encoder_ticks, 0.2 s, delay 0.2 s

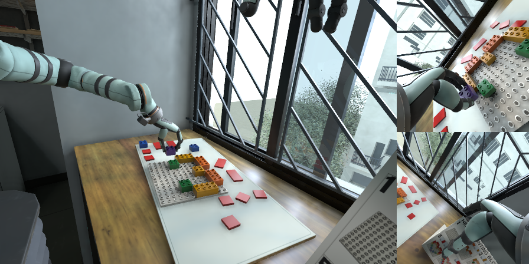R joints 128 79 -79 118 -119 102 -143, 469 -170 403, 0 0 -100, 100 0 0, 81, tips 13 -10 103, 18 89 104, 3 90 105. L joints 51 75 -52 115 63 -67 75, 525 279 71, 0 1 -100, -99 10 0, 25, tips 13 -20 104, 20 -59 105, 5 -58 105. Torso joints 188. Camera 296 -316 356, 46 82 -33, 88 -48 5
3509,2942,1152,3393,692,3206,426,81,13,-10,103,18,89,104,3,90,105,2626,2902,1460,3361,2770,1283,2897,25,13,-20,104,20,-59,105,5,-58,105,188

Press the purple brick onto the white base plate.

3510,2942,1152,3393,692,3206,425,81,13,-10,103,18,89,104,3,90,105,2629,2842,1428,3507,2723,1134,3059,11,16,-52,91,18,-42,100,4,-41,98,188
